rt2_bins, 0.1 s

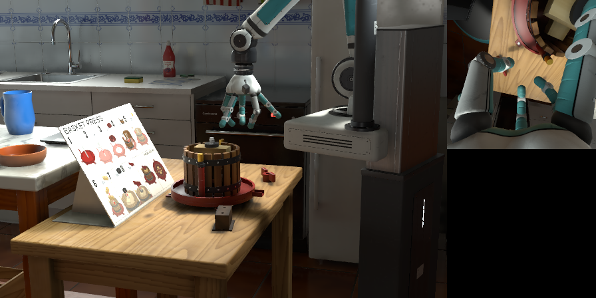R 379 110 215, 2 1 -100, 97 -23 1, 52, tips 0 -34 146, 112 -36 130, 20 27 146, -20 27 147, -113 -37 129. Base. Camera -782 1650 578, 61 -76 -23, -78 -62 -2

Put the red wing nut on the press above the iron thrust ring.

0 128 118 117 127 128 153 172 128 128 128 128 128 128 128 128 128 128 128 128 128 128 128 128 128 128
